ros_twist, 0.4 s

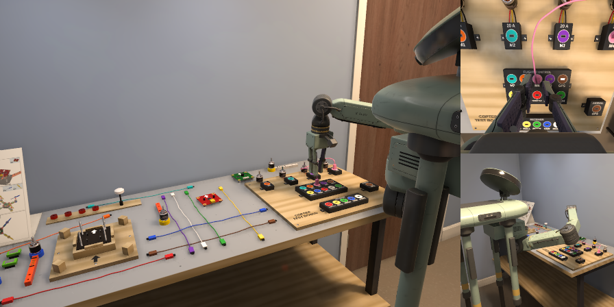R 658 -46 95, 6 0 -100, 0 -100 0, 19. Base. Camera -256 671 539, 88 -35 -31, -38 -92 -5

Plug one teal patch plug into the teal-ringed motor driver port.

twist: {linear: {x: 0.000, y: 0.000, z: 0.037}, angular: {x: 0.00, y: 0.00, z: 0.00}}
gripper: {position: 0.019}
cmd_vel: {linear: {x: 0.000, y: 0.000}, angular: {z: 0.000}}
